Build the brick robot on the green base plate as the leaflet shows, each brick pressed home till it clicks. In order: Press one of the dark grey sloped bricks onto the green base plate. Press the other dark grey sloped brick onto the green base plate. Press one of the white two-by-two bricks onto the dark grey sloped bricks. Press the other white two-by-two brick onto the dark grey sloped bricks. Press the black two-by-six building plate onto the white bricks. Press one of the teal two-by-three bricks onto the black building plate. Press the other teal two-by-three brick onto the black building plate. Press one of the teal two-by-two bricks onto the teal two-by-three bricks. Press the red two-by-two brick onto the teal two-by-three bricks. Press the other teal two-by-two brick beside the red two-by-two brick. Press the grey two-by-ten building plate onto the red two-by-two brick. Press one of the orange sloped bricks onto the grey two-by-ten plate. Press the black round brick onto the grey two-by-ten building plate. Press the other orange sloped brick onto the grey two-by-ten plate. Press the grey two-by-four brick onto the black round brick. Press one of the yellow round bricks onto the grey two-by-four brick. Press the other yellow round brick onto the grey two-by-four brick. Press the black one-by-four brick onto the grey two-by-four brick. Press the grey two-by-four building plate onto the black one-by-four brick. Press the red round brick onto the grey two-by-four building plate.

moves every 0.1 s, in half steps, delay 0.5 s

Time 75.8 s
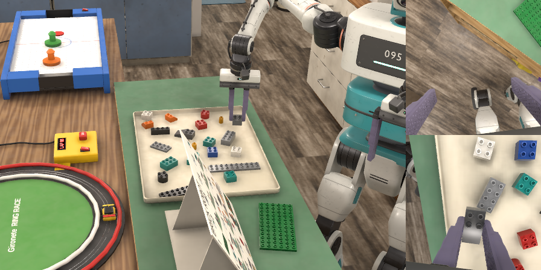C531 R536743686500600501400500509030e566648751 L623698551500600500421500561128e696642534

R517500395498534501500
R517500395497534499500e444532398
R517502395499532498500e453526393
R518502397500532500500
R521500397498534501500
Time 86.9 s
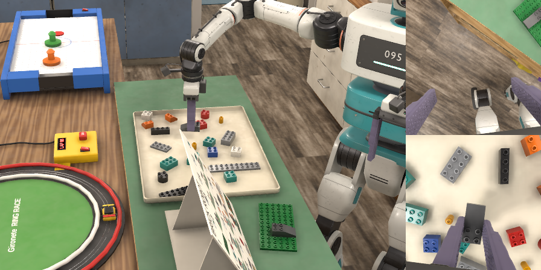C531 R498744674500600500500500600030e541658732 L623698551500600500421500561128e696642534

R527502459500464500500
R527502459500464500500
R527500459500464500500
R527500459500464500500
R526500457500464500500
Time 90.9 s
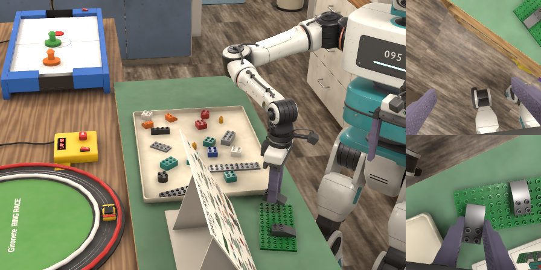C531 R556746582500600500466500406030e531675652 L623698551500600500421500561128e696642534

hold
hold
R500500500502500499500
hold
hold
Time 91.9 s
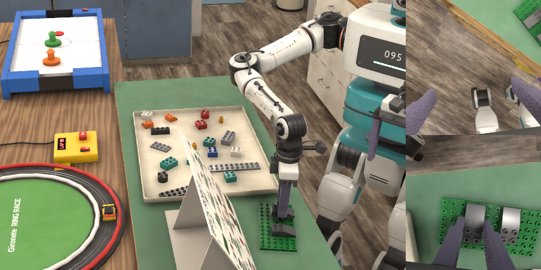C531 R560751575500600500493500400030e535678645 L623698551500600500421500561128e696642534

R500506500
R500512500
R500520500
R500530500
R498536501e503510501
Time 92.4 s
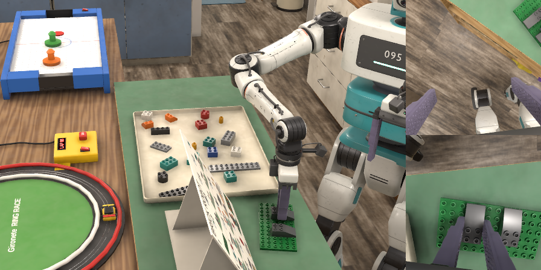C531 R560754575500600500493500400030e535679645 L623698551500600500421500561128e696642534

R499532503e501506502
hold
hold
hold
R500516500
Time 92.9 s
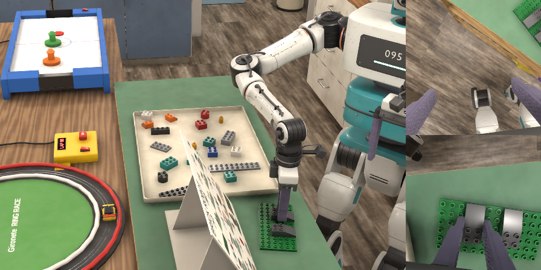C531 R560755574500600500493500400030e536680645 L624698551500600500421500561128e696642534

R500504500500500500511
R500500500
hold
hold
hold
hold
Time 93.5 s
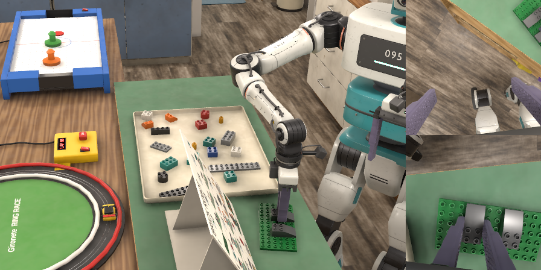C531 R560755574500600500493500400030e536679645 L624698551500600500421500561128e696642534

R501496502
R499474503
R494450510
R484450544500502500500
R474466578500504500505
R466482597
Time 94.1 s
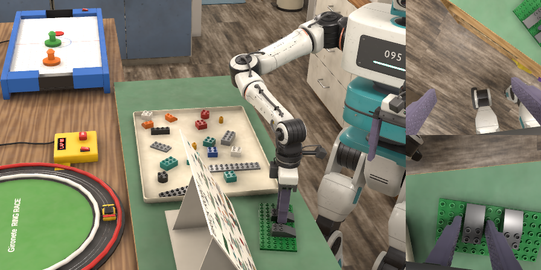C531 R560755574500600500493500400041e535679645 L623698551500600500421500561128e696642534

R465492602502504499500
R466496604
R466498604502502499500e481482606
R466500604502504499500
R466498604
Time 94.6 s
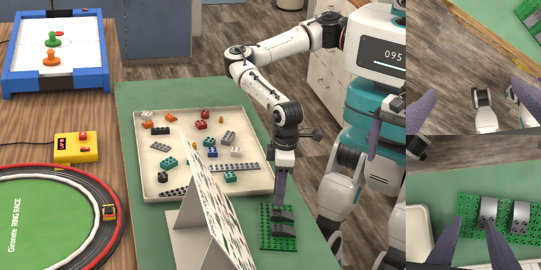C531 R557745584499600499492499400041e530675654 L623698551500600500421500561128e696642534

R466498604502502499500
R466498604502504499500
R465498602
R466500599502504499500
R470502590
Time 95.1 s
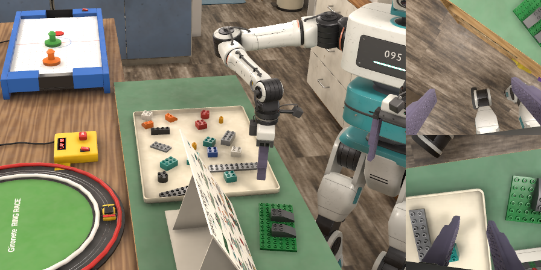C531 R548744612499600499489499401046e524671683 L623698551500600500421500561128e696642534

R474506578503502501500
R479514563501504502500
R482520548
R490524527502502499500
R497524511
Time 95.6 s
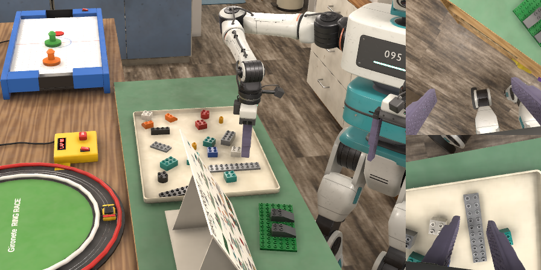C531 R539743640500600499486499401046e530665715 L623698551500600500421500561128e696642534

R499516503
hold
hold
hold
R502514499
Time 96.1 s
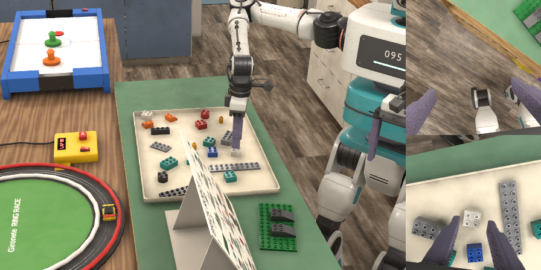C531 R534747655500600499483499401046e538661728 L623698551500600500421500561128e696642534

R502530499
R500530500500502500500
R498520501
R500512500
R500506500
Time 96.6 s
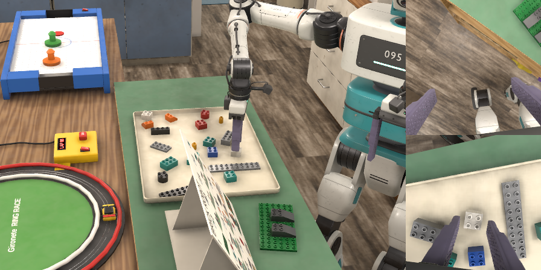C531 R533749656500600500483500401046e538661728 L623698551500600500421500561128e696642534

R500502500
hold
R500500500500500500460
R500500500500500500460
R500500500500500500460
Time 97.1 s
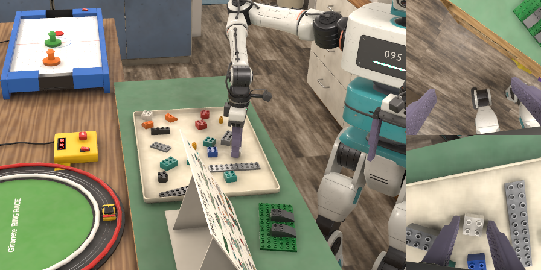C531 R534755656500600500482500402046e537662726 L623698551500600500421500561128e696642534

hold
R500500500500500500466
hold
hold
hold
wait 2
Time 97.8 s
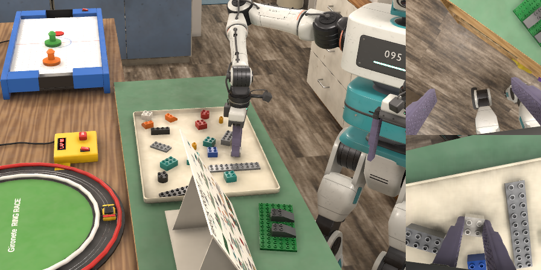C531 R533756656500600500482500402030e537662726 L623698551500600500421500561128e696642534

hold
R500472500
R501446495500502500500
R508444467500516500500
R516456437500530500500
R520470416500536500500
R521484406500536500500e456524405
R522494403500536500500e461520398
R522496403500538500500e469518400
R525498404500538500500
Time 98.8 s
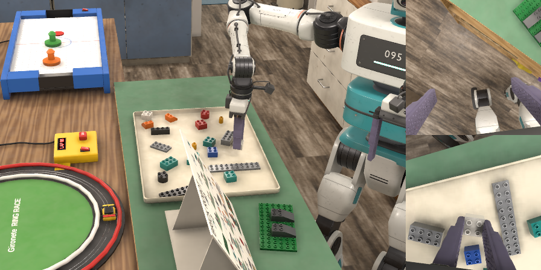C531 R534747653500600499477499403030e536662726 L623698551500600500421500561128e696642534

R525498404498536501500
R522498403497536499500
R522496403497538499500
R522496403498538501500
R524496402498536501500
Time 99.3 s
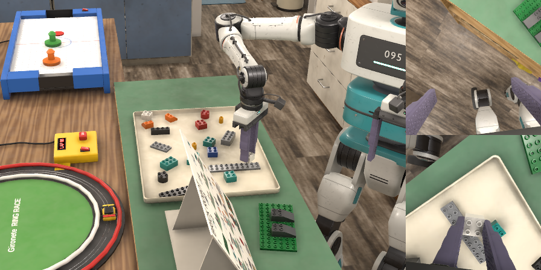C531 R541742625500600501442500419030e526668701 L623698551500600500421500561128e696642534

R522496403498536501500e520500404
R522498403498536501500
R523498405498536501500
R523498405498538501500
R522500411498538501500
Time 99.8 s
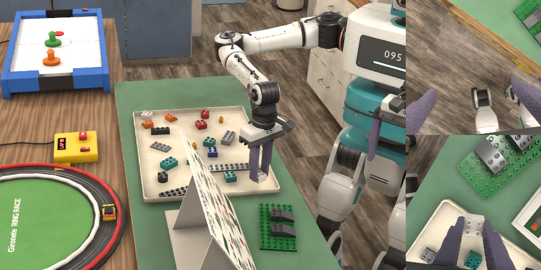C531 R547741598500600500417500444030e525672673 L623698551500600500421500561128e696642534

R518506420498536501500
R514514434498536501500
R510520450498534501500
R505524474497526499500
R501524490497514499500
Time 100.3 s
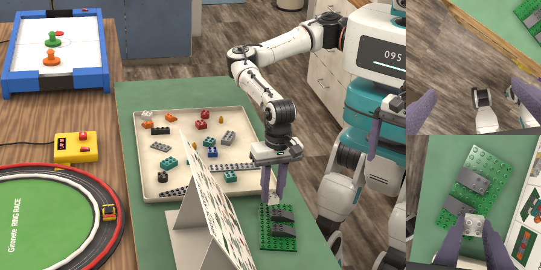C531 R553741572500600501403500476030e533673647 L623698551500600500421500561128e696642534

R499516498498506501500
hold
hold
hold
R498506501
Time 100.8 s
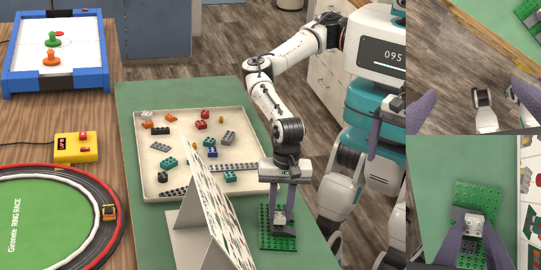C531 R556745559500600500400500505030e543675632 L623698551500600500421500561128e696642534

R498512501
R501512502
R500508500
R500504500
R500506500
R500508500
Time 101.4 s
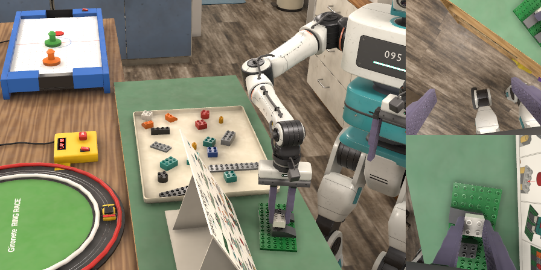C531 R556747559500600500400500507030e543676633 L623698551500600500421500561128e696642534

R500512500
R500516500
R500520500
hold
hold
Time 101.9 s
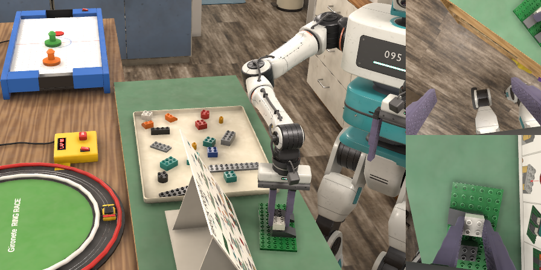C531 R556749559500600500400500507030e544678633 L623698551500600500421500561128e696642534

hold
R500508500
R500502500500502500511
R500500500e498494501
R500500500500500500500e498492501
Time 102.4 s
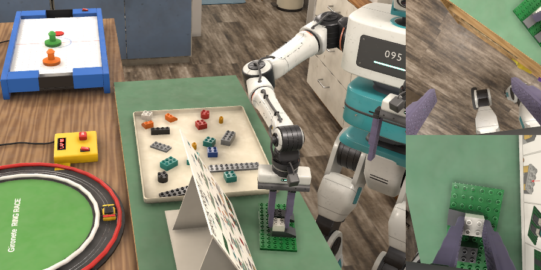C531 R556750559500600500400500507030e544678633 L623698551500600500421500561128e696642534

hold
hold
hold
R498494501
R498472504
R493452511
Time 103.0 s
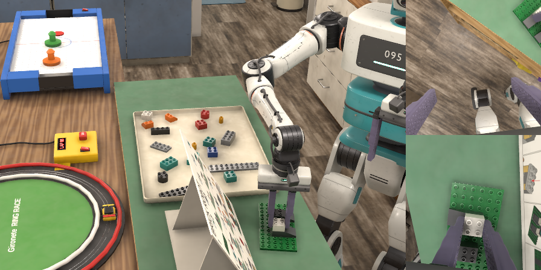C531 R556750559500600500400500507041e544677633 L623698551500600500421500561128e696642534

R475454540500502500500
R457470572500502500497
R448484589500502500500
R447494594502504499500e450492592
R445500595
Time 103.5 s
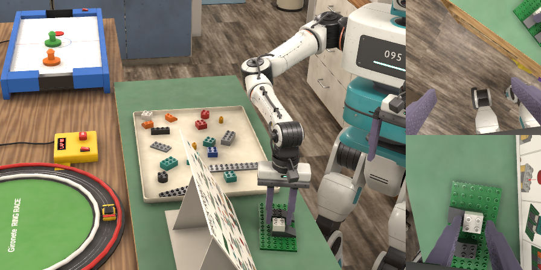C531 R556748559500600500400500507041e543676633 L623698551500600500421500561128e696642534

R445502595502502499500
R444504594502502499500
R444504594502504499500
R444502594
R443502592502502499500
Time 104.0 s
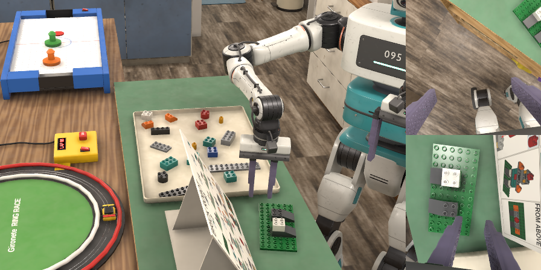C531 R543740580499600499401499510038e530673652 L623698551500600500421500561128e696642534

R443502592503504501500
R441502593e505480583
R443502592502502499500
R443502592502502499500
R442502590500504500500
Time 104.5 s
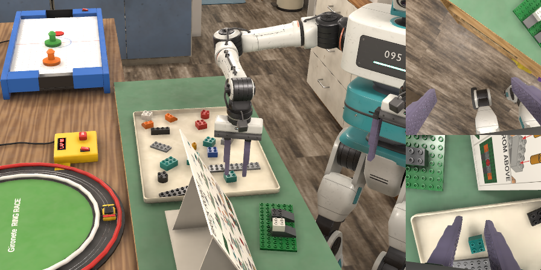C531 R528741606500600499401500512038e524672679 L623698551500600500421500561128e696642534

R440502591
R440502591500502500500
R440502591500504500500
R439500589501504502500
R439500589
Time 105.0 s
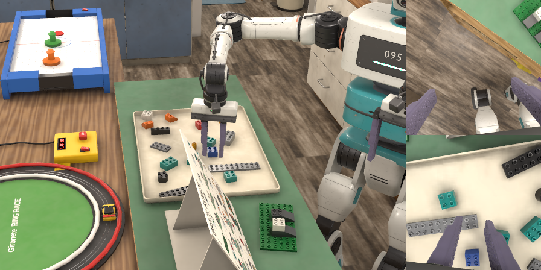C531 R512741632500600500401500515038e526668703 L623698551500600500421500561128e696642534

R439502589503502501500
R439502589500504500500
R437502590
R437502590501502502500
R438502588501504502500
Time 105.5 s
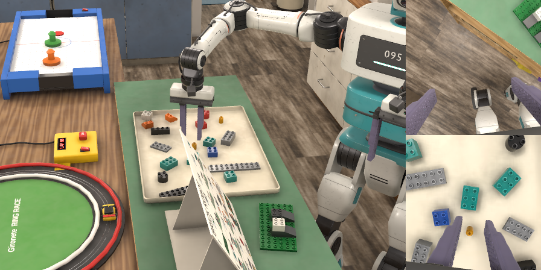C531 R496742657500600500402500518038e533663720 L623698551500600500421500561128e696642534

R438502588
R437502586501502502500
R438504583501502502500
R443506576503504501500
R448510566
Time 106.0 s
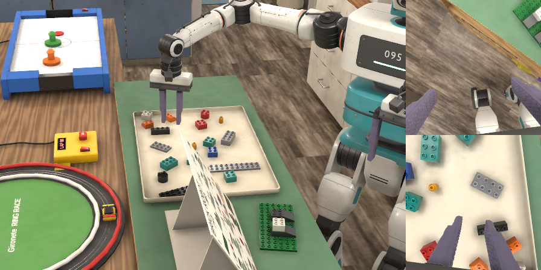C531 R479742681500600500402500520038e537661727 L623698551500600500421500561128e696642534

R459516552501502502500
R470522539501504502500
R482524520
R492524507
R497516502
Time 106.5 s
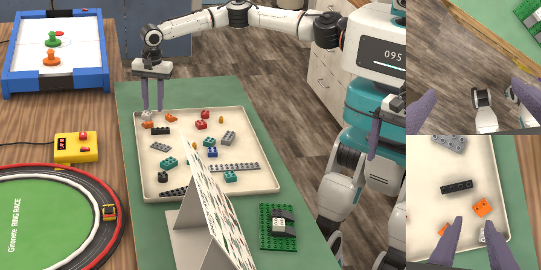C531 R463743704501600500403501523038e535662723 L623698551500600500421500561128e696642534

hold
R500500500
hold
R500502500
R500516500
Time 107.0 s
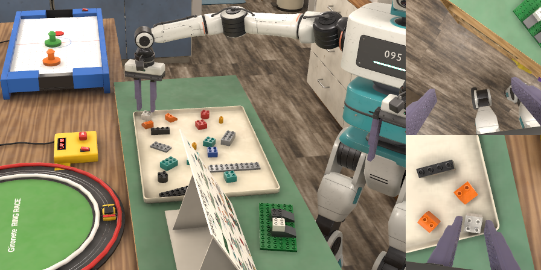C531 R457748711500600500403500525038e531667716 L623698551500600500421500561128e696642534

R500528500
R500528500
R500520500
R500512500
R500506500
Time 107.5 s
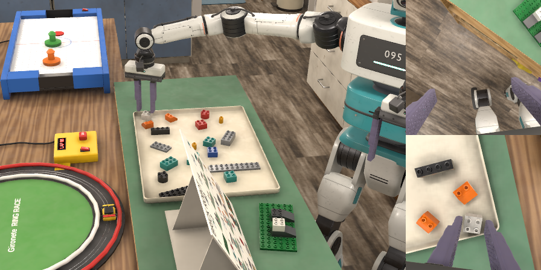C531 R457750711500600500403500525038e531667715 L623698551500600500421500561128e696642534

hold
hold
R500500500500500500462
hold
hold
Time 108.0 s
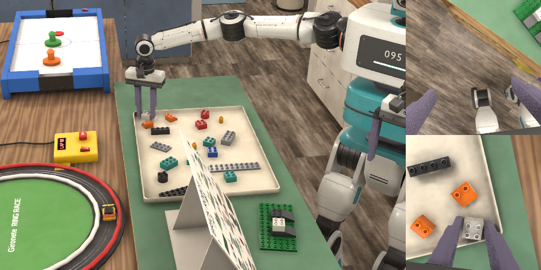C531 R457755712500600500403500525038e530670713 L623698551500600500421500561128e696642534

hold
hold
hold
R500474500
R502448496
R520442474500498500500
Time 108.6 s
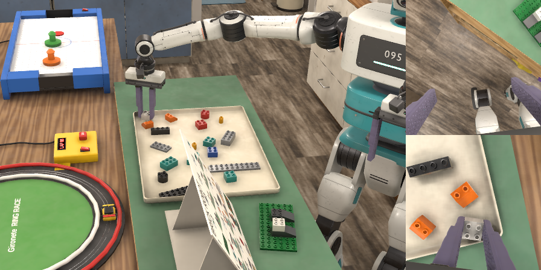C531 R457756711500600500403500525031e530670713 L623698551500600500421500561128e696642534

R538452447
R553470429499498498500
R559486419499498498500
R563496414499496498500
R564498416
R563498414499498498500
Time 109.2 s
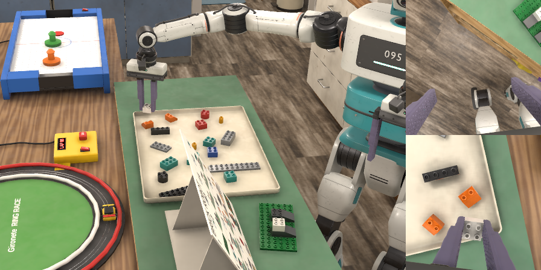C531 R460746707499600500403499524030e532666719 L623698551500600500421500561128e696642534

R561500415499498498500
R563500414499496498500
R563500414499496498500
R561498415
R561498415499498498500
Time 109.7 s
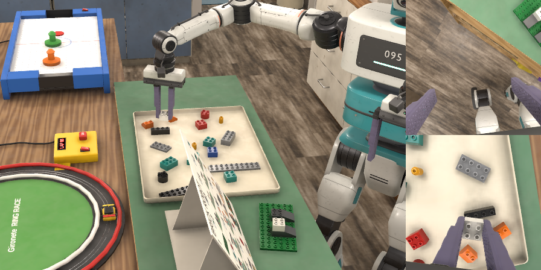C531 R474742688499600501402499522030e537660727 L623698551500600500421500561128e696642534

R561498415499496498500
R561498415499496498500
R562500417e478516455
R562500417500496500500e477516446
R561498415e478516443
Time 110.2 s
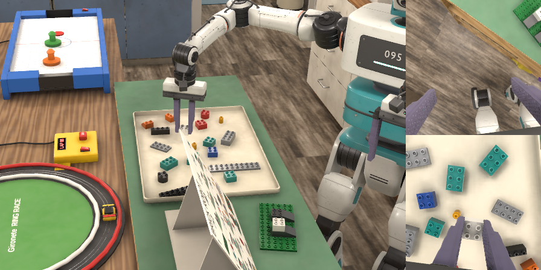C531 R491742664499600500402499519030e535662724 L623698551500600500421500561128e696642534

R561498415499496498500e479518438
R560498416e483522431
R562500417499498498500
R562500417500496500500
R562498417
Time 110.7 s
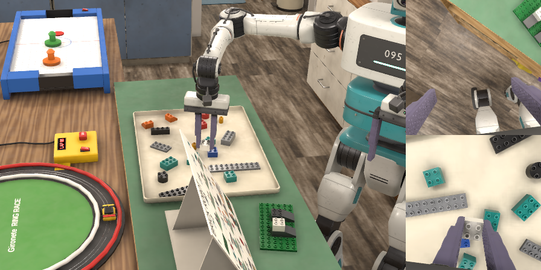C531 R510742638499600500401499516030e529667712 L623698551500600500421500561128e696642534

R561498415
R561498415497496499500
R560498416
R561498418e515508407
R561498418500498500500e519500407
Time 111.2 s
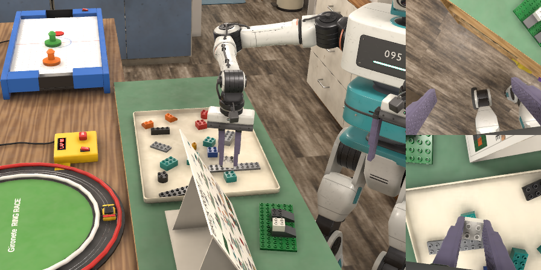C531 R527741615500600500401500513030e525673692 L623698551500600500421500561128e696642534

R559498419500496500500
R553502429498496501500
R545506439498496501500
R536514451
R527522463497498499500
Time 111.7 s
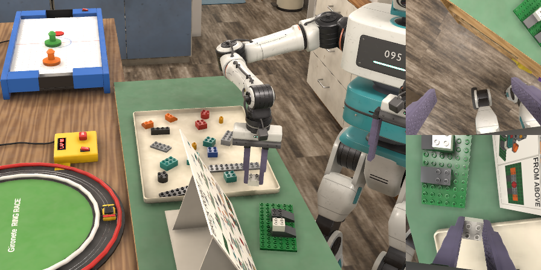C531 R543741592500600500401500511030e526678668 L623698551500600500421500561128e696642534

R516526479497498499500
R505524492
R500514500500498500500
hold
R500500500500500500500
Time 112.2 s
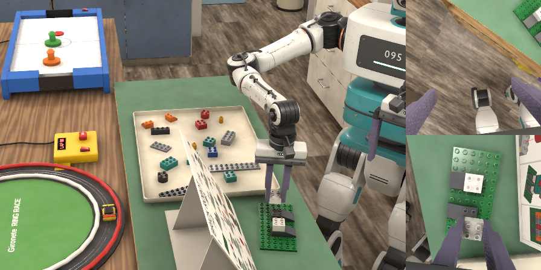C531 R556743575500600501400500508030e534679647 L623698551500600500421500561128e696642534

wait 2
R500506500
R502512499500502500500
R502512499
R500506500
R500504500
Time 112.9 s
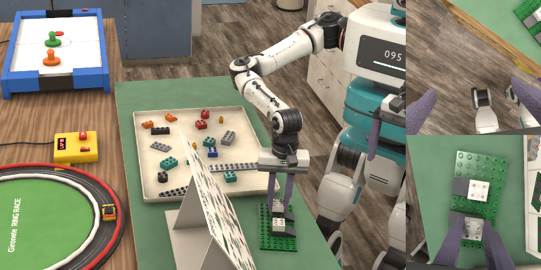C531 R557747573500600500400500507030e536681645 L623698551500600500421500561128e696642534

R500506500
R500510500
R500512500
R500518500
R500520500
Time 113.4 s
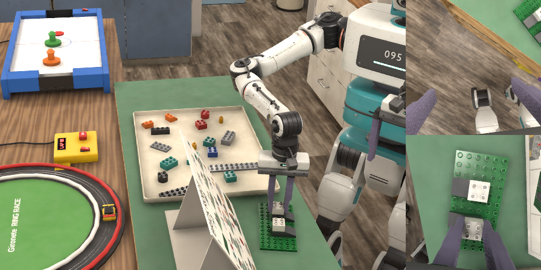C531 R557749573500600500400500508030e536682645 L623698551500600500421500561128e696642534

R500516500
hold
hold
R500508500
R500502500500500500511
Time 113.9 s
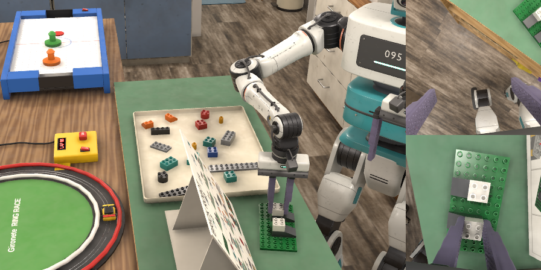C531 R557750573500600500400500507030e536683645 L623698551500600500421500561128e696642534

R500500500
hold
hold
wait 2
R500496500
R498474501500502500500
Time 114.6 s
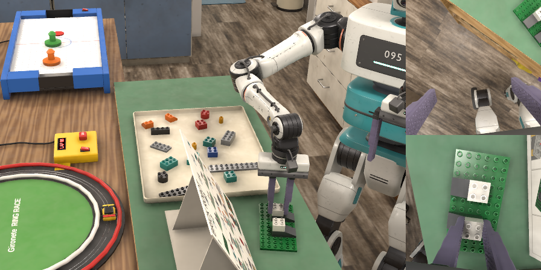C531 R557750573500600500400500507030e536683645 L623698551500600500421500561128e696642534

R494452506499506498500
R474454522496514498500
R452468545492522495500e463482566
R439482554491526493500
R438490555492526495500
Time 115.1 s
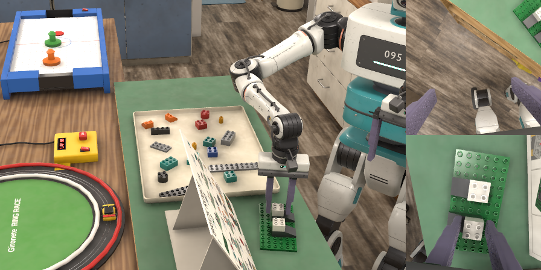C531 R557750573500600500400500507041e536683645 L623698551500600500421500561128e696642534

R438496553494526494500
R438498555493526492460
R435500555493526492500
R433500551493524492500
R433498549493524492500
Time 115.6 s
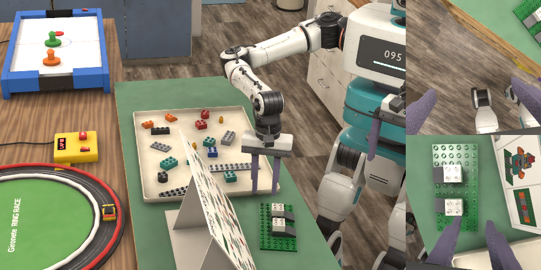C531 R548740581502600495403503523041e529678658 L623698551500600500421500561128e696642534

R431498548493526492500
R429500544495526491500
R427500541495526491500
R424498536495526491500
R420498526495524491500e500490516
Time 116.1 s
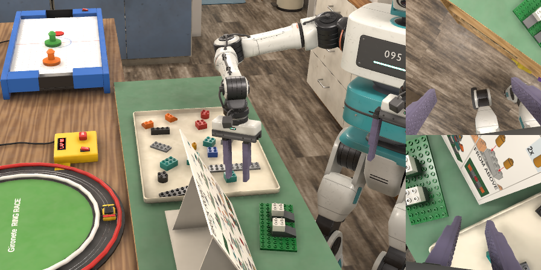C531 R529739597507599486413513547033e525678680 L623698551500600500421500561128e696642534

R423500499495524491500e497494488
R427502471494526490500
R434510460496524489500
R441518458495524491500
R457528467495526491500
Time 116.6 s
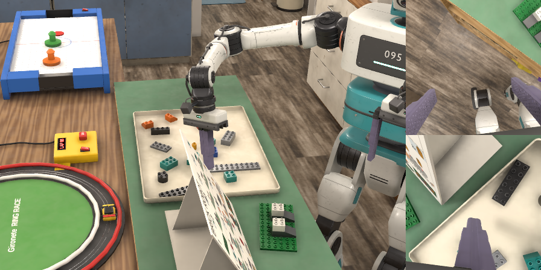C531 R509739609511597478428523566000e526676694 L623698551500600500421500561128e696642534

R473534479497524490500
R488534488498518492500
R496528493498510497500
R499514498
hold
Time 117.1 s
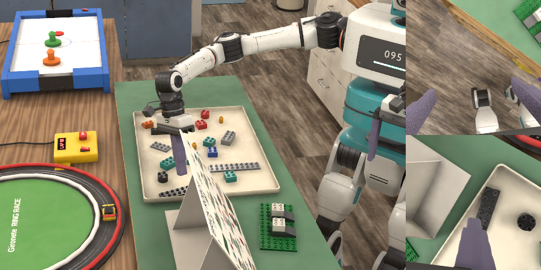C531 R490742601515594470448533579000e525677683 L623698551500600500421500561128e696642534

hold
hold
R500518500
R500532500
R500530500
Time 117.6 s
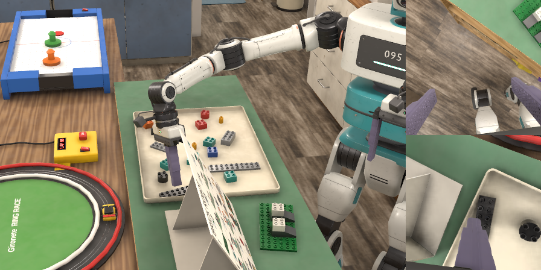C531 R488748599517593467459537583000e526680678 L623698551500600500421500561128e696642534

R500516500500502500500
R500508500
hold
R497502506
R495500512
